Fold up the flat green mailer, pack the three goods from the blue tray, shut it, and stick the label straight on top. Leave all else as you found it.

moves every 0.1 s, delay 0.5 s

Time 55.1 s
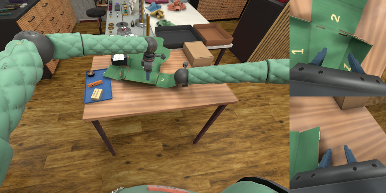C550 R573663417538573556592464486039e656571330 L503654422500600500485500401068e398567357 E495550

R525496497489501517493 L471509525
R526496496489501517500 L486517511
R526495495489501516496 L496523501501501500503
R524495494490501516500 L500520498
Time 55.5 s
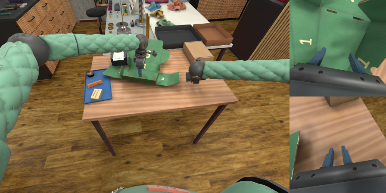C550 R584661415526584547597477488025e664567320 L491656433500600500481500402074e394568356 E495550

R521495495491501515495 L499515499
R518496496492501512500 L500511499
R511496498495501507500 L499509498
R504497499498501503500 L499508498
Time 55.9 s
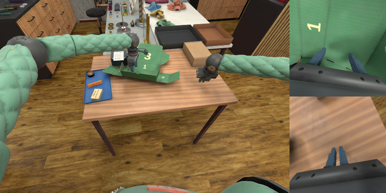C550 R595660414505595532599499488011e673564308 L480661442500600499478500402074e393570355 E495550

R500499499499500501500 L502509497e514507504
L507510494500499500500
R499499500 L515510491
L522510487500499499500
